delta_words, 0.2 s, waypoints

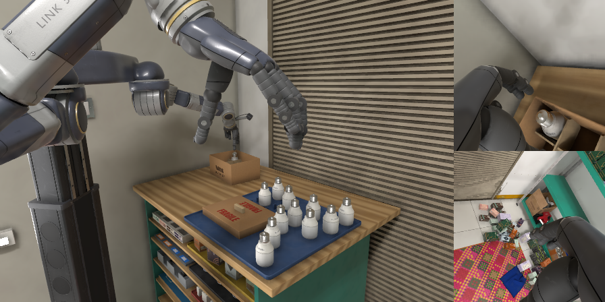R 21 75 363, 0 100 0, 98 0 -21, 96, tips 15 -12 123, 21 106 124, 4 106 125, -13 107 122, -28 104 102. L 29 362 1530, 3 99 10, -11 11 -99, 80, tips 15 1 124, 24 -91 125, 6 -95 125, -10 -41 66, -22 -39 59. Base. Camera 510, -1 25 97, 100 4 0

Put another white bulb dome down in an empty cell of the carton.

R right 0 tipaway 0 L right 14 up 1 near 35 tipnear 1 cw 3 close 21t500488500i500512500m500512500r500500500l500500499 B500500500
